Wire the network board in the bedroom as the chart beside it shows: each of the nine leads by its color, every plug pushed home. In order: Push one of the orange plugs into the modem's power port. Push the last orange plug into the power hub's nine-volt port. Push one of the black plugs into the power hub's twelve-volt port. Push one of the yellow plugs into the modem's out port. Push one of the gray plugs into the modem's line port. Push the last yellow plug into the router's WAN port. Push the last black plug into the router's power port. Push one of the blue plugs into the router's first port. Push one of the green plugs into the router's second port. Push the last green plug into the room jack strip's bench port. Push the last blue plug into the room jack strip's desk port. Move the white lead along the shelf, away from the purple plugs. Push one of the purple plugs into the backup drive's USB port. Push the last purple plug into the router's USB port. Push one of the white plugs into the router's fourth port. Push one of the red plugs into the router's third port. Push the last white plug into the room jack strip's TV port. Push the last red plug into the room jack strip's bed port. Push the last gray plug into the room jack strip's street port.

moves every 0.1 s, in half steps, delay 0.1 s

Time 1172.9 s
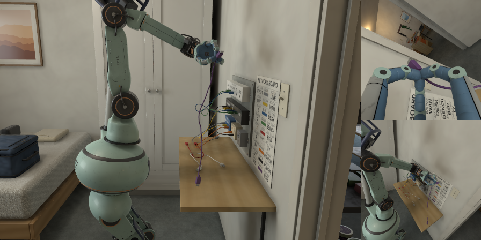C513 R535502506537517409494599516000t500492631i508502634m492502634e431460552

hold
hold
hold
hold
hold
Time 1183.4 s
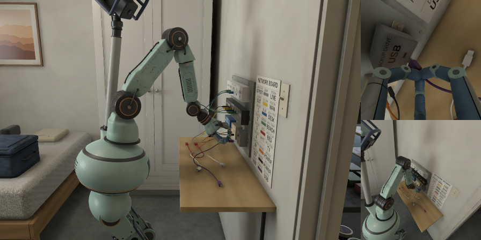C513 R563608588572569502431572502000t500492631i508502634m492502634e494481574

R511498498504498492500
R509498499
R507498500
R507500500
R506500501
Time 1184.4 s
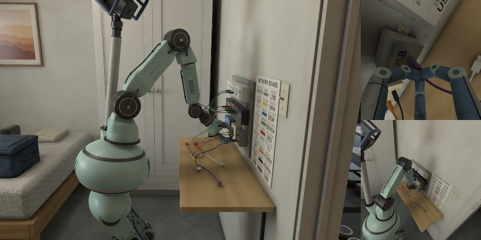C513 R566608587575566505434575502000t500492631i508502634m492502634e496483573

hold
R504500499
R507500500
R513498501
R517498501
R522498500
R527498501t500511492m520490482
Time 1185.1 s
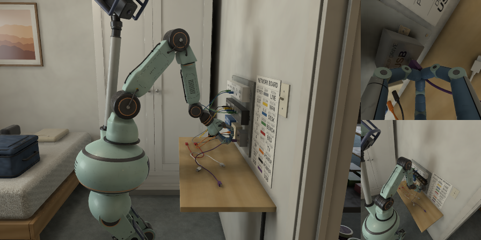C513 R567608587574567505433574502000t500493631i508503634m492503634e496483573

hold
R524498501
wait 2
R513500501
R503500501
R496502501
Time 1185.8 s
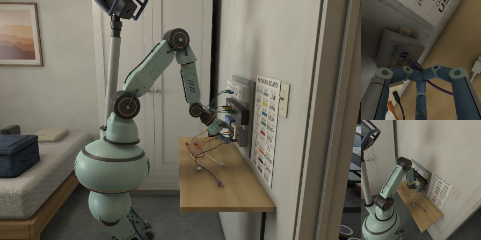C513 R567607587575567505433574502000t500495630i508505633m492505633e496483573

R488500501
R487500499
hold
R497500499
hold
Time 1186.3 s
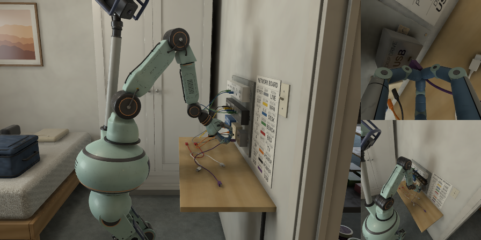C513 R565607587575566505434575503000t500493631i508503634m493503634e496482573

hold
hold
R504504502503500501500
R506508506507498500500
R507506503
R507502500
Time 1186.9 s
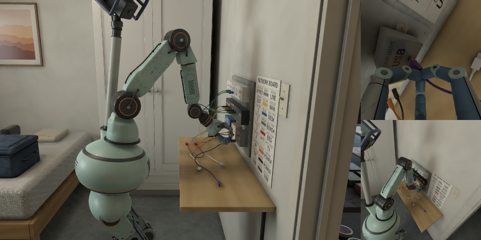C513 R566608588575566507434575504000t500493631i508503634m492503634e496483573

R507500500
R507500500
hold
R507498500
hold
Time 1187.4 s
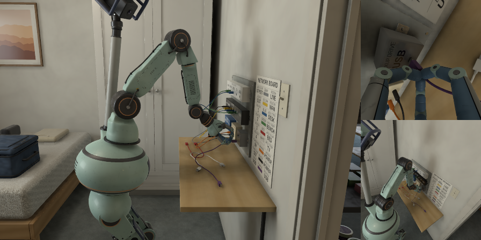C513 R567609588575566507434575504000t500493631i508503634m492504634e497484573

hold
R503500501
R500500500
R496502501
R493500500
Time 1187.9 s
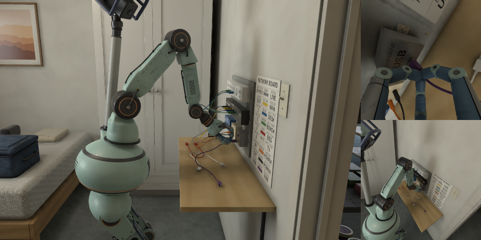C513 R567608588575566507434575504000t500493631i508503634m493503634e497483573

R494500499
hold
hold
hold
R498500501500504500500
R498500501501506497500
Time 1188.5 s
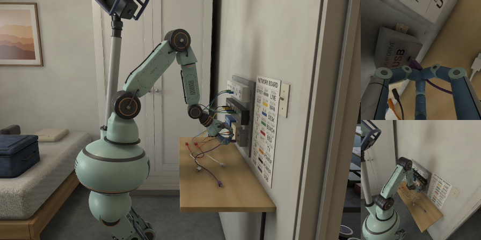C513 R566608588575566507434575504000t500493631i508503634m493503634e497483573

R503500501
R506500501
R507500500
R506500501
R506500501
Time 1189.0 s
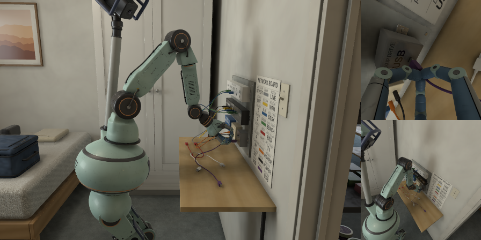C513 R567608588576565506435576506000t500493631i508503634m493503634e497484574

R507500500
hold
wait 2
R506500501
R507500500
R510498501
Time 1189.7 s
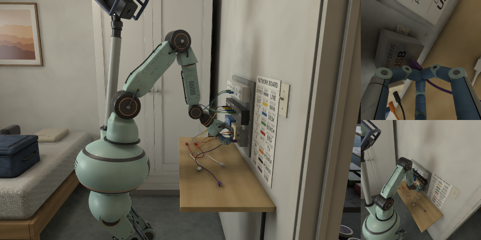C513 R567609588576565506435575506000t500493631i508503634m492504634e497484574

R514498500
R516498499
R517498501
R520498501
R522498500
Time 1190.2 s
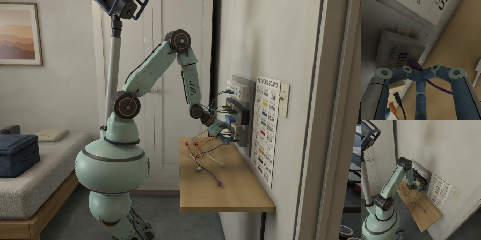C513 R568608588576565506435575506000t500494631i508504634m492504634e498484574

R516500499
hold
hold
R506502501
R497502499
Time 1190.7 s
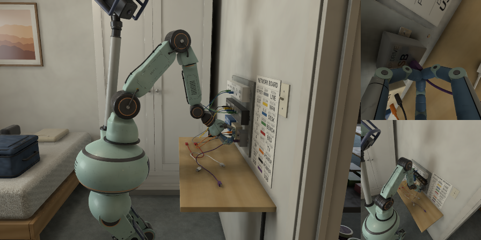C513 R569608588575565506434575506000t500494631i508504634m492504634e498484573

R493504500
R490502499
hold
R493500500
hold
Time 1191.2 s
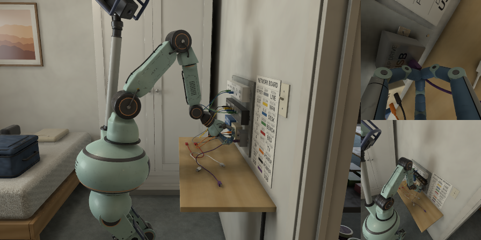C513 R568608588576565506435576506000t500493632i507502634m493502634e498484574

R496500501i480491482m520490482
Rt500509493i483493486m517492486
Rt500508494i485494488m515494488
Rt500503496i491497492m509497492
Rt500493499i503504497m497504497
Rt500487501i511509499m489509499
Rt500487502i512510500m488510500
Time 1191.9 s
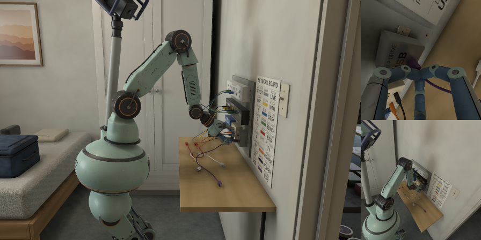C513 R568608588576565506435576506001t500491631i508501633m493502633e498484574

Ri511508501
Rt500497500i505503500
Ri501501500m498501500
hold
hold
R494498499
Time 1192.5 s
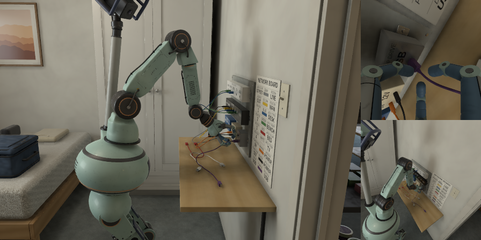C513 R567608588576565506435576506028t500478632i519511632m481511633e497484574

R477484498
R457466493500504500500
R439454469502516506500
R434452440503530512500
R450468418505546516500
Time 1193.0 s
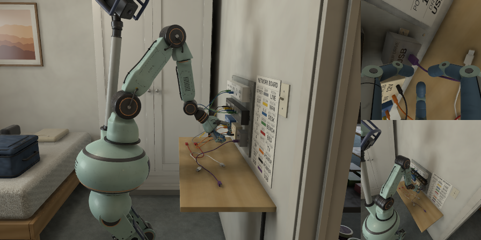C513 R559602585575566502434574510028t500478632i519511632m481511633e489477572

R470490400507560514500
R483508394506564513500
R485520390506566513500
R486532392503568512500
R488540398503566512500
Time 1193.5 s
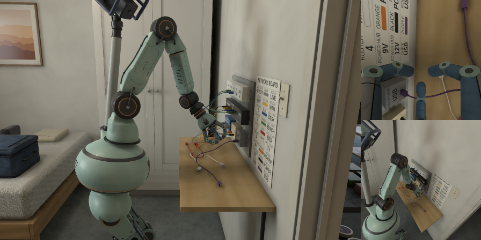C513 R549600558559575472441565548028t500478632i519511632m481511633e482472565

R488552405503566512500
R485566409503566512500
R487580422502564513500
R489586436502560513500
R490574456499546510500
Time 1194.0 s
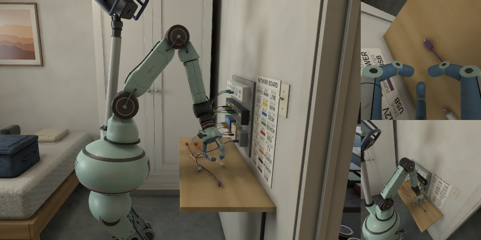C513 R545616533525582448472557577028t500478632i519511632m481511633e499482562

R492552474499528506500
R495526489499514503500
hold
R500500500
hold
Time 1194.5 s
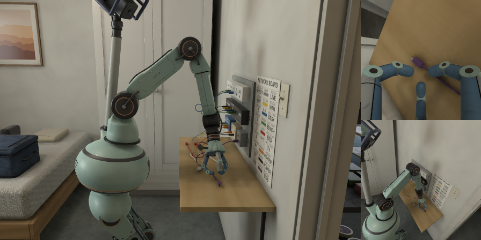C513 R542627526508583444489556582028t500478632i519511632m481511633e510493560

R501502497
R504512488494498499500
R509522477489496498500
R509532477
R505534482497498499500
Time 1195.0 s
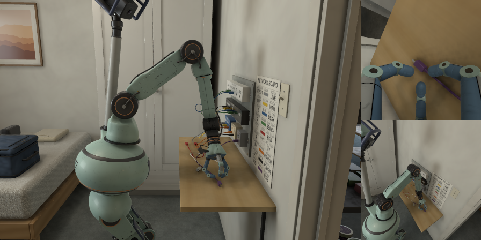C513 R544631523509580440488560579028t500478632i519511632m481511633e512496559

R501528490
R499518496
R500510500
R501508497
hold
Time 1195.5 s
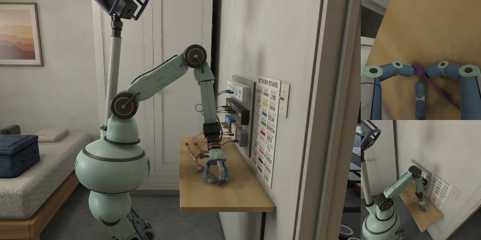C513 R544635521510580440488560579027t500478632i519509631m481509632e516501558

Ri501503502
Rt500505500i496500501m504500501
R502508499
Rt500505500m504499501
R500510500t500504500i495500500m505499500
R501512502t500499500i495500500m505499500
